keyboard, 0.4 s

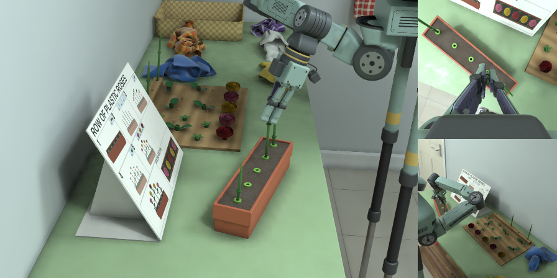R 166 613 1380, -36 93 -11, -31 -1 95, 6. Base. Camera 806, 1 44 90, 100 -3 0

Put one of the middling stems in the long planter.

> f4 x6
